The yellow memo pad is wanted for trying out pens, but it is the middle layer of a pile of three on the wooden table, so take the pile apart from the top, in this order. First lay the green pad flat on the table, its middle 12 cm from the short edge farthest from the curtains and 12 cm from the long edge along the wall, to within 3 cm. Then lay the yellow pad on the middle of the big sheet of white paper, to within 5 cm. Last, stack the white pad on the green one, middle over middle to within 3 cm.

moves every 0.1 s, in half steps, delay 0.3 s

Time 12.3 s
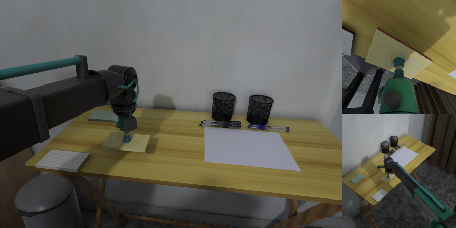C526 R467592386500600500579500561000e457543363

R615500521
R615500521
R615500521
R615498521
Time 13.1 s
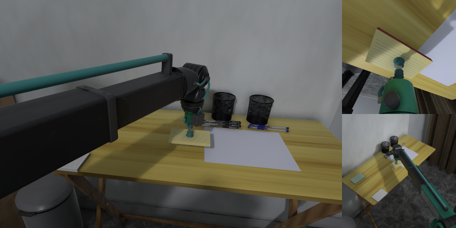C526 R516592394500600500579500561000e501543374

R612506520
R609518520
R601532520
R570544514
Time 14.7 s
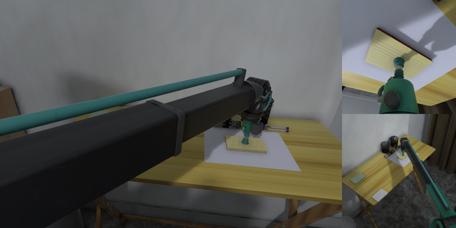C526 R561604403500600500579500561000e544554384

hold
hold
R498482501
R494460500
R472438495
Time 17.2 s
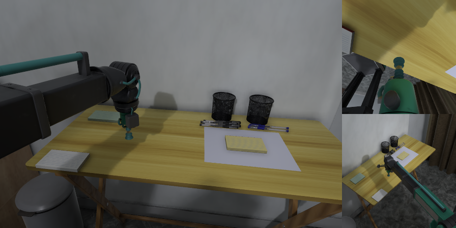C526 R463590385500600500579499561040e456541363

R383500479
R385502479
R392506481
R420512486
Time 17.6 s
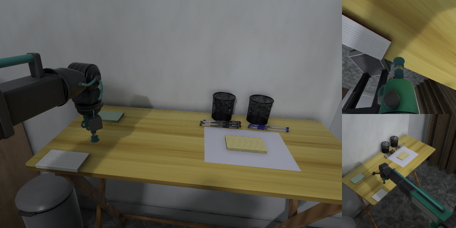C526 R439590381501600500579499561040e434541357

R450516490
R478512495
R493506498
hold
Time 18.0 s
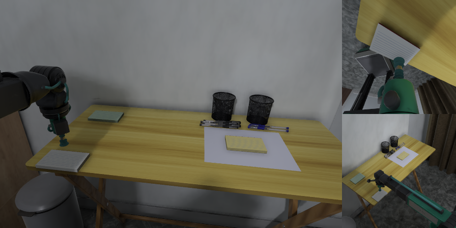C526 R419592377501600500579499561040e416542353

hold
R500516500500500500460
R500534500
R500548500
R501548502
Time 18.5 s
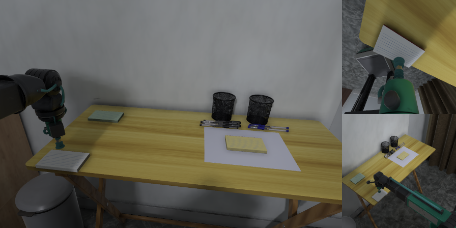C526 R418593377500600500579500561040e413543352

R500538500
R500524500
hold
R500504500
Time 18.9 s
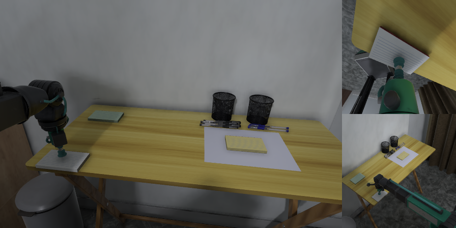C526 R418601377500600500579500561000e413550352

hold
hold
R500488500
R501470504
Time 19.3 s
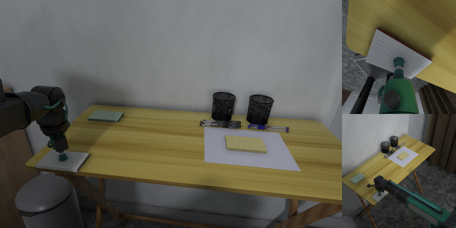C526 R418604377500600500579500561000e413553352

R504450526
R508442553
R513456581
R516474596
R517490604
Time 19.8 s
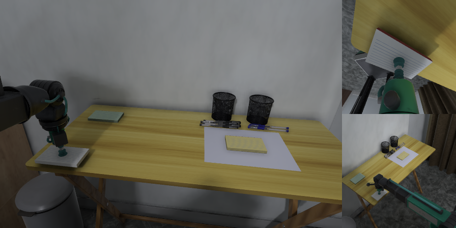C526 R418599379500600500579499561000e414548354

R517494609
R517496609
R517498606
R518500605
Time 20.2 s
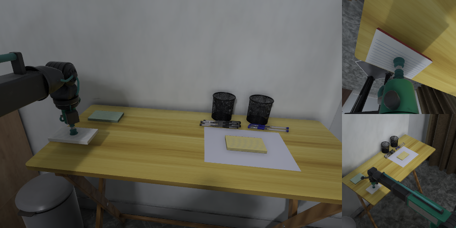C526 R421592397500600500579500561000e417543372

R517500604
R516502605
R517506606
R517516604
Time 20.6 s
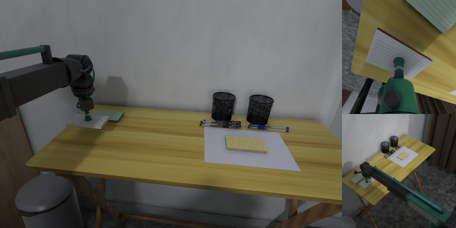C526 R425592419500600500579500561000e420543395

R514524591
R509534560
R504538533
R502532509
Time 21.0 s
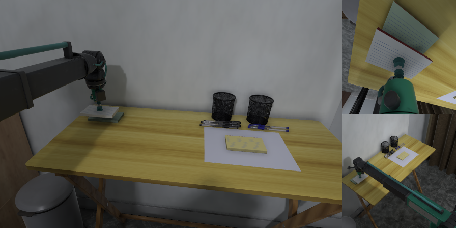C526 R428594441500600500579500561000e424544416

R501520502
R500510500
hold
hold
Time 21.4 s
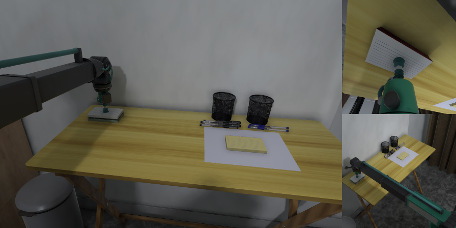C526 R430601450500600500579500561000e425551425

R500504500500500500530
hold
hold
hold
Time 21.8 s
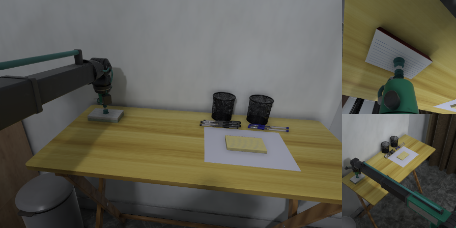C526 R430601450500600500579500561000e425551425

hold
hold
hold
hold
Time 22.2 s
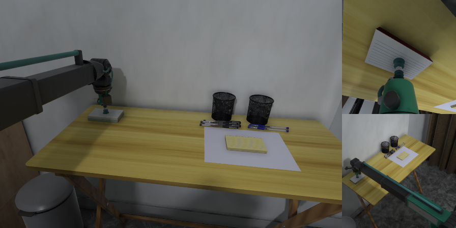C526 R430602450500600500579500561040e425552425

R500482500
R499458496
R497428487
R495406473
R492402454
R491416440
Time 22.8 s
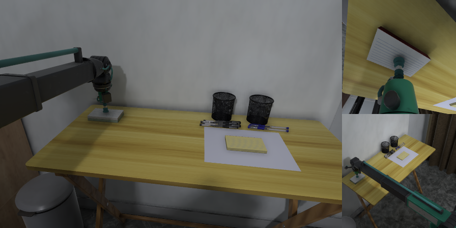C526 R430598450500600500579500561040e425548425

R490438442
R492464457
R495484475
hold
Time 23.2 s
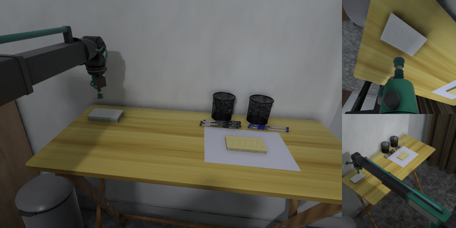C526 R428579441500600500579500561040e424532416

hold
hold
R500500500
hold
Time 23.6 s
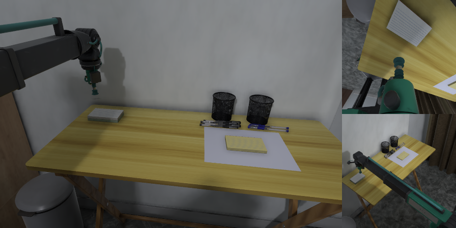C526 R427574435500600500579500561040e423527410

hold
hold
hold
hold
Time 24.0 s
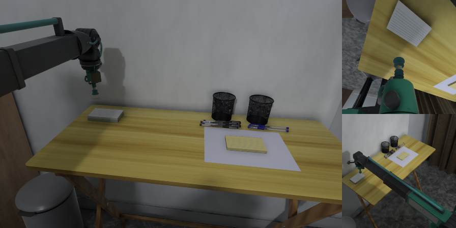C526 R427574435500600500579500561040e423527410

hold
hold
hold
hold
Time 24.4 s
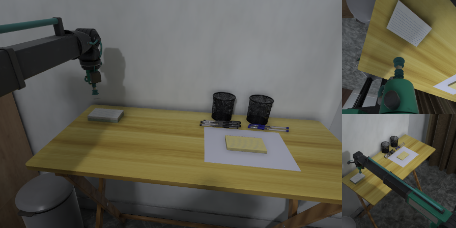C526 R427574435500600500579500561040e423527410

done
